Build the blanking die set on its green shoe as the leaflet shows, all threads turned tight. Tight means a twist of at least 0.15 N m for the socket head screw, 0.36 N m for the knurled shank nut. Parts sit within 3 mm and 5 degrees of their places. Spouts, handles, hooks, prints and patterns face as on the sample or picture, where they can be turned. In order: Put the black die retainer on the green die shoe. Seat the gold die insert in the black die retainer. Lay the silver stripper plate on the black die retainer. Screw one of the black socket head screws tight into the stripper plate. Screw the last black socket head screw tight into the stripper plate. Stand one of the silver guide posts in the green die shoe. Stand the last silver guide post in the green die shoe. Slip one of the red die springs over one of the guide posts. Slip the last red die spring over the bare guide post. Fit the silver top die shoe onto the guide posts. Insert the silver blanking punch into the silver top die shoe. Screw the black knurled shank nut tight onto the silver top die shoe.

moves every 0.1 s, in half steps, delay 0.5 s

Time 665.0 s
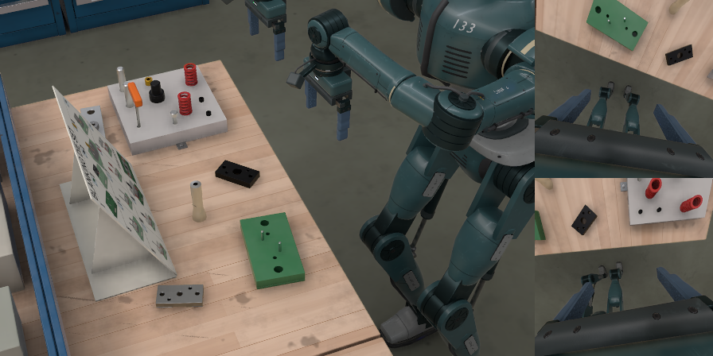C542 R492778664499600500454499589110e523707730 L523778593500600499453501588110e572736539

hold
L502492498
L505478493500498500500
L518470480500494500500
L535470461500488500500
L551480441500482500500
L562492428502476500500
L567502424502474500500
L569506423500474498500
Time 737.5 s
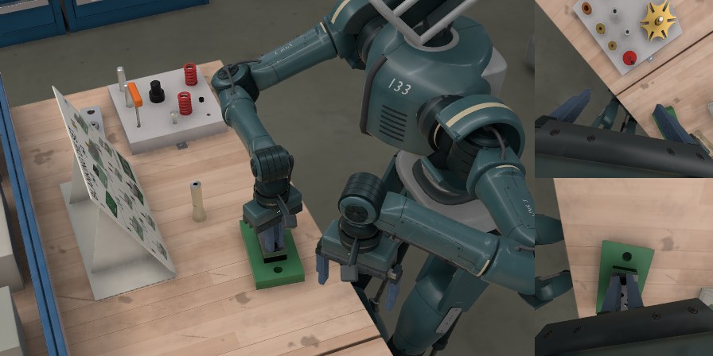C542 R493824552500600500417500444011e475778624 L530781483500600500412500548110e598750462

R498500502500488500500
R500500502500450500500
R500500502500410500500
R500500500498392500500
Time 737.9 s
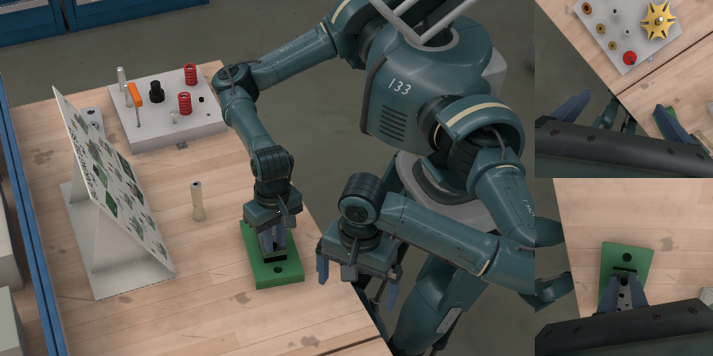C542 R493824551500600500417500445021e476778624 L530781483500600500412500548110e598750462

R500502500498390500500
R500500500498390502500
R500500500498390502500
R500500500498390500500
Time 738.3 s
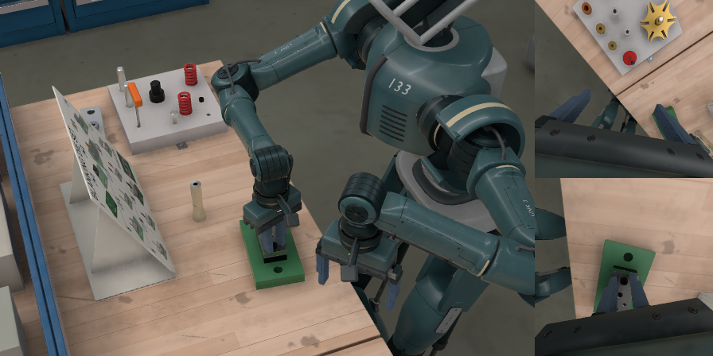C542 R493824552501600500426500432021e475777624 L530781483500600500412500548110e598750462

R500500500500390500500
R500500500498390500500
R500500500498390500500
R500500502498390500500
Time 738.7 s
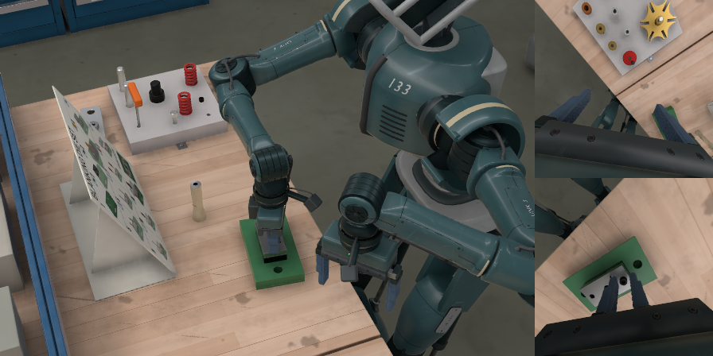C542 R493824552501600500498500400021e474773624 L530781483500600500412500548110e598750462

R500500500498390500500
R500500500498390502500
R500500500498390502500
R500500500498390500500
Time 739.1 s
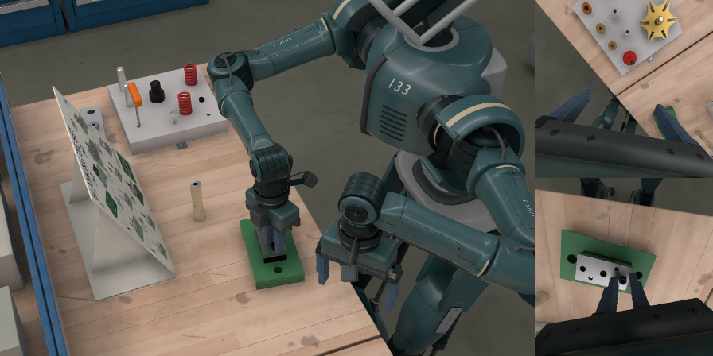C542 R493824552501600500571499430021e473770624 L530781483500600500412500548110e598750462

R500500500500390500500
R500500500498390500500
R500500500498390500500
R500500500498390500500
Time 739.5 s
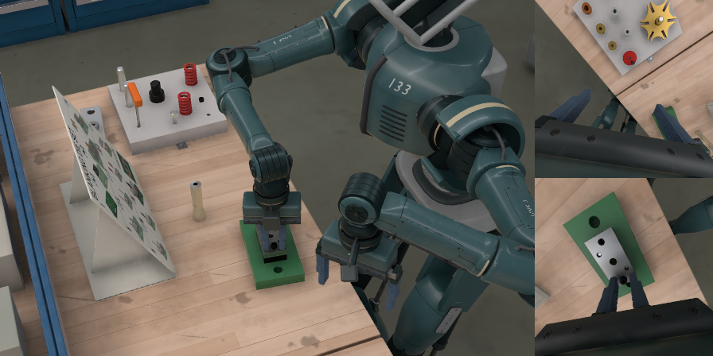C542 R493824552500600500600500504021e473767624 L530781483500600500412500548110e598750462

R500500500498390500500
R500500500498390500500
R500500500500390500500
R500500500500390502500
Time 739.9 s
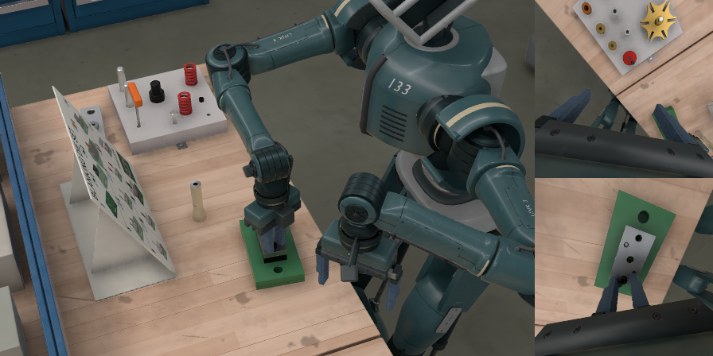C542 R493824552501600500565500576021e472765624 L530781483500600500412500548110e598750462

R500500500498390502500
R500500500498388500500
R500500500498390500500
R500500500498390500500
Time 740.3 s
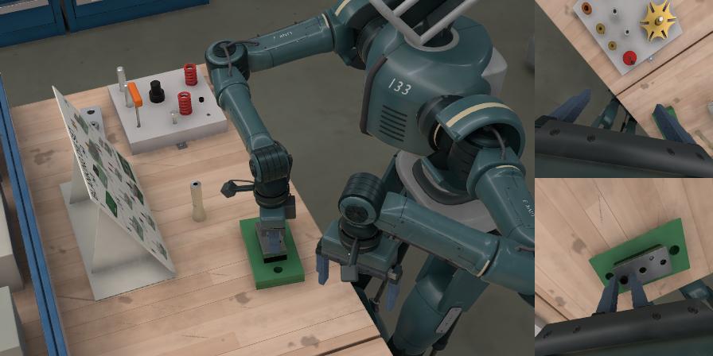C542 R493824552501600499490501599021e472763624 L530781483500600500412500548110e598750462

R500500500500400500500
R500500500500440500500
R500500500500478500500
hold
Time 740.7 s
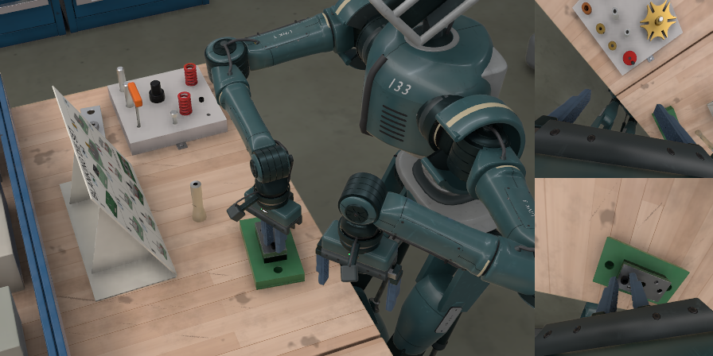C542 R493824552500600500420500560021e472761623 L530781483500600500412500548110e598750462

R498500500500500500479
hold
R500500500
hold
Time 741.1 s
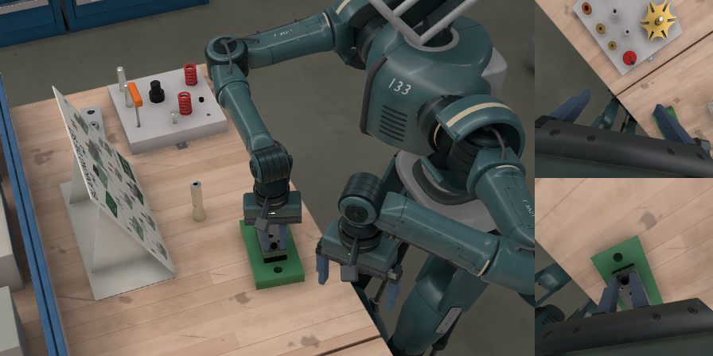C542 R493824552501600500400501498021e472760623 L530781483500600500412500548110e598750462

R502500500500512500500
R502500500500550500500
R502500500502588500500
R502500500502608500500
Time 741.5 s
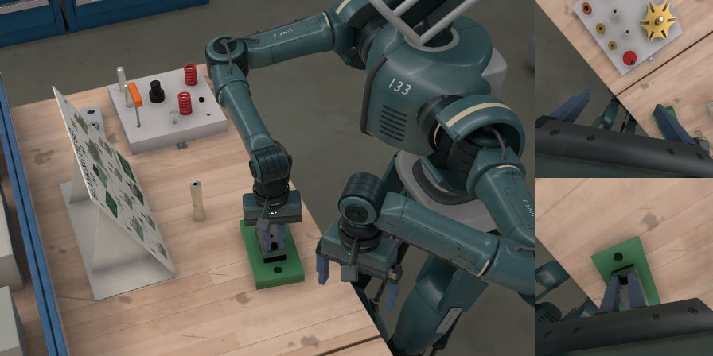C542 R493824552501600500400501496013e472760623 L530781483500600500412500548110e598750462

R502500500502612500500
R502500500502610498500
R502500500502610498500
R502500500502610498500
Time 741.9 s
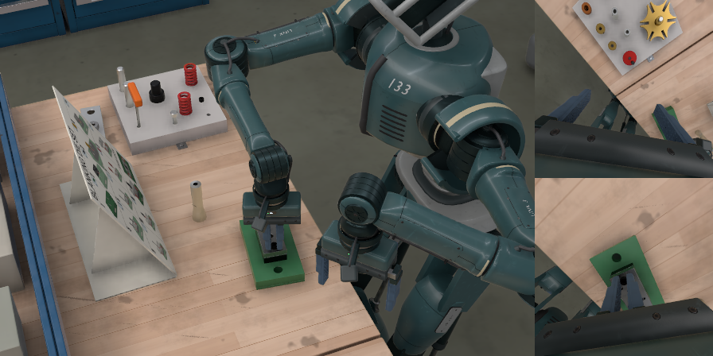C542 R493824552501600500401501512012e472760623 L530781483500600500412500548110e598750462

R504500500502610498500
R504500500502610498500
R504500500502610498500
R504500500504610496500
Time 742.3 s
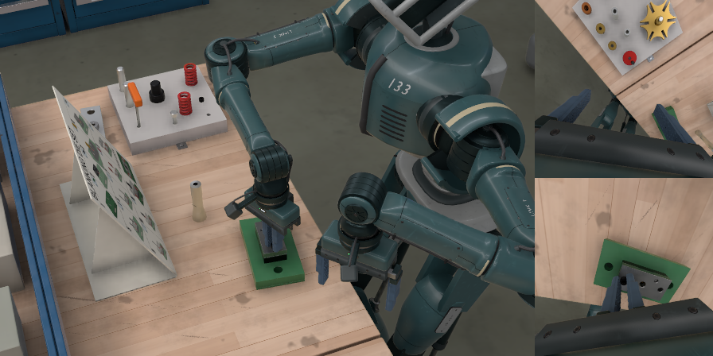C542 R493824552500600499440501580012e472762623 L530781483500600500412500548110e598750462

R504500498502610496500
R504500498502610496500
R504500498502610498500
R502500498502610496500
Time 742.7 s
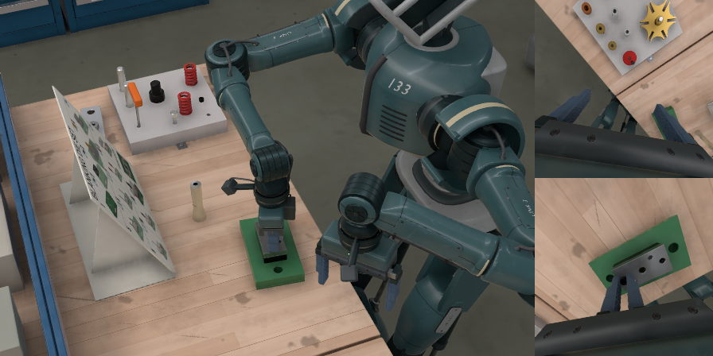C542 R493824552499600499517501599012e472763624 L530781483500600500412500548110e598750462

R502500498502610496500
R502500498502612496500
R502500498502612496500
R502498498502610496500
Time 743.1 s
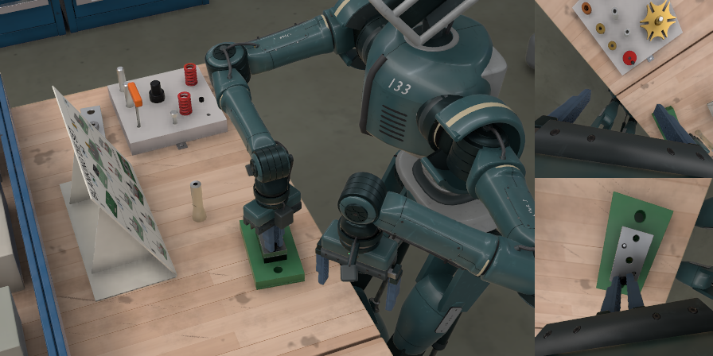C542 R493824552499600499583501555012e472765624 L530781483500600500412500548110e598750462

R502498498500610498500
R502498498500610498500
R502498498500610498500
R502498498500610498500
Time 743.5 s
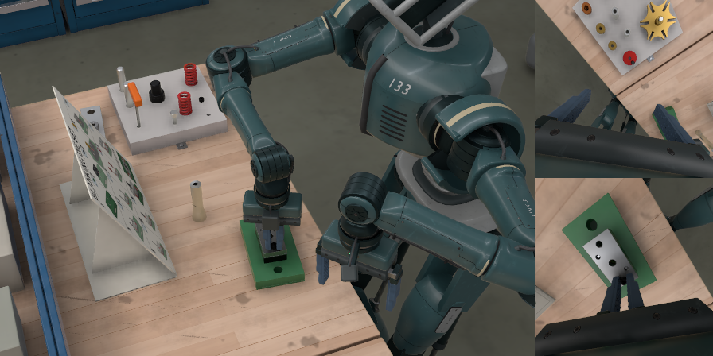C542 R493824552499600500597500476012e473767624 L530781483500600500412500548110e598750462

R502498498500610498500
R502498498500610498500
R502498498502610498500
R502498498502610496500
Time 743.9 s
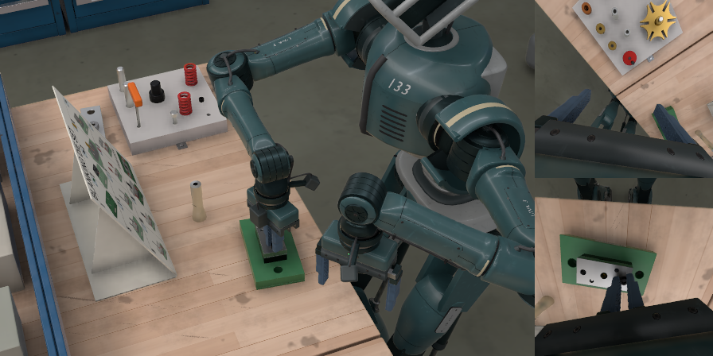C542 R493824552500600500549500413012e473770624 L530781483500600500412500548110e598750462

R502498498500600496500
R502498498500562498500
hold
hold
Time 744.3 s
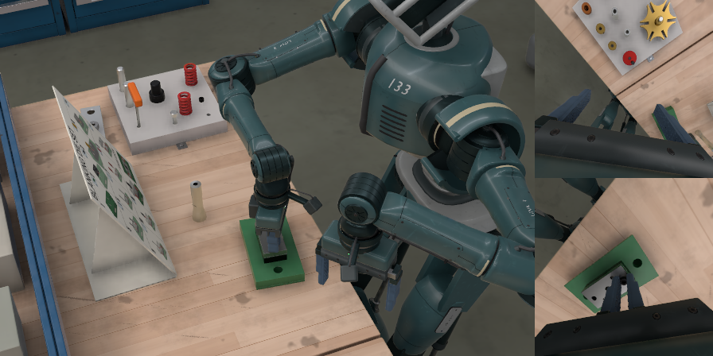C542 R493824552499600500470500404012e474773624 L530781483500600500412500548110e598750462

R502498498500500498510
R502498498500500498509
hold
hold
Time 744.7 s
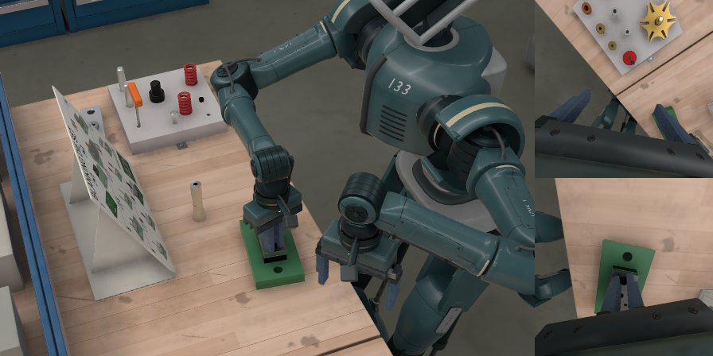C542 R493824552500600500418500443012e475777624 L530781483500600500412500548110e598750462

hold
R498500502500470500500
R498500502500426500500
R500500502500398500500
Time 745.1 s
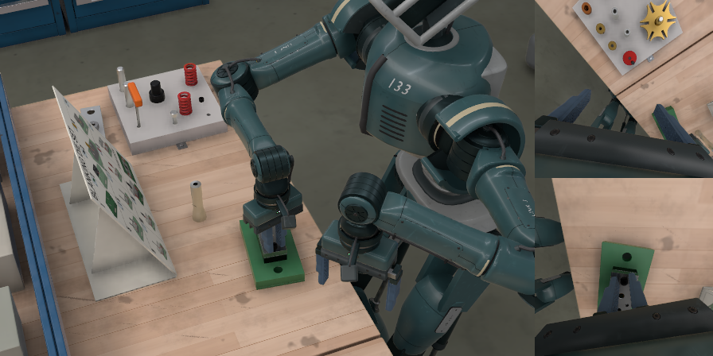C542 R493824552500600499416500445022e475777624 L530781483500600500412500548110e598750462

R500500500498392500500
R500502500498390500500
R500500500498390502500
R500500500498390502500
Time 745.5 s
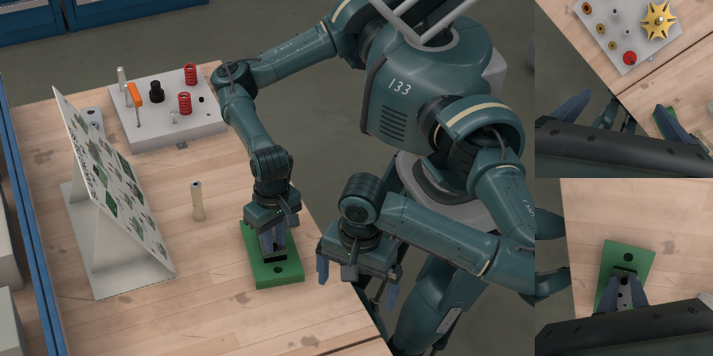C542 R493824552500600500426500432021e475776624 L530781483500600500412500548110e598750462

R500500500498388500500
R500500500498388500500
R500500500498390500500
R500500500498390500500
